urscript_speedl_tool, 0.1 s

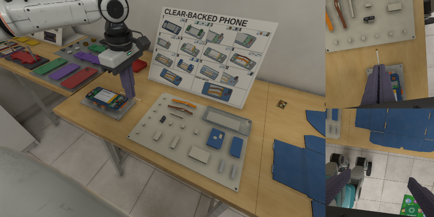R 367 87 -39, 0 100 0, 88 0 -47, 128. L -110 350 409, 1 100 0, -48 0 -88, 1. Base. Head 28 46. Camera 1287, 0 72 70, 100 0 0

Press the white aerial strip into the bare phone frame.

speedl(in_tool([0.000, 0.000, 0.000, 0.00, 0.00, 0.00]), a=5) # right
rq_move(0) # right
speedl(in_tool([-0.230, 0.083, 0.001, 0.00, 0.00, 0.00]), a=5) # left
rq_move(254) # left
set_base([0.000, 0.000, 0.00])
set_head([0.00, 0.00])
